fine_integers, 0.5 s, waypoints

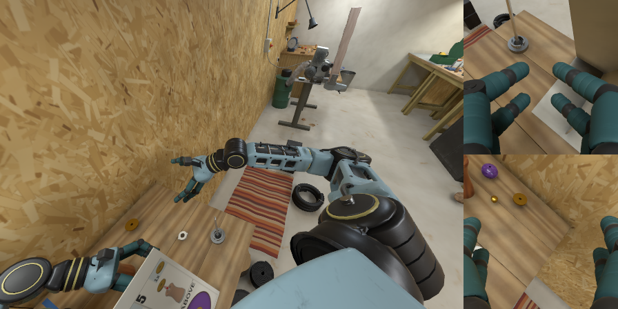R 483 -98 247, 49 68 -55, 87 -34 36, 112, tips 19 -66 131, 19 66 131, -19 66 131, -19 -66 131. L 335 65 163, -25 -78 -57, -95 31 0, 22, tips 19 19 131, 19 -19 131, -19 -19 131, -19 19 131. Base. Camera 121 -48 664, 59 -43 -68, -59 -81 0
48250,-9766,24724,-19787,-16458,-13448,11170,1858,-6599,13110,1857,6601,13109,-1857,6606,13107,-1857,-6595,13112,33489,6510,16257,13389,-18385,6992,2161,1857,1891,13130,1857,-1891,13120,-1857,-1897,13088,-1857,1914,13106,0,0,0

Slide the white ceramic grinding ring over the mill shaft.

41397,-6783,20682,-19949,-14842,-9012,11170,1858,-6583,13116,1857,6567,13123,-1857,6567,13123,-1857,-6567,13122,33503,6436,16197,13391,-18385,6991,2164,1857,1895,13127,1857,-1898,13115,-1857,-1876,13093,-1857,1950,13100,9,0,-1
